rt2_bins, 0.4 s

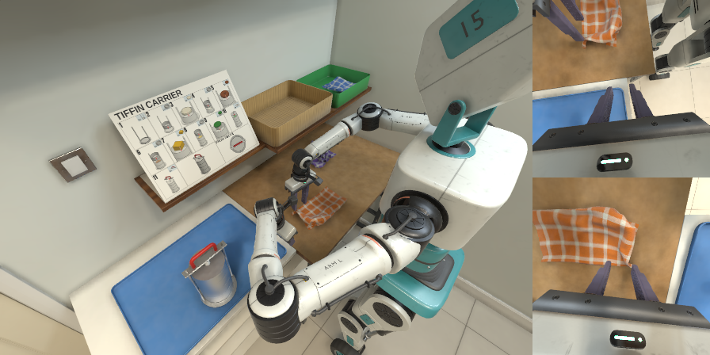R 459 66 62, 0 0 -100, 14 99 0, 48. L 361 260 112, 0 -33 -94, -100 0 0, 39. Base. Camera 30 641 900, 54 -49 -69, -70 -71 -5

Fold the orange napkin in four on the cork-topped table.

0 131 140 98 128 128 149 160 123 140 131 132 127 128 178 128 128 128
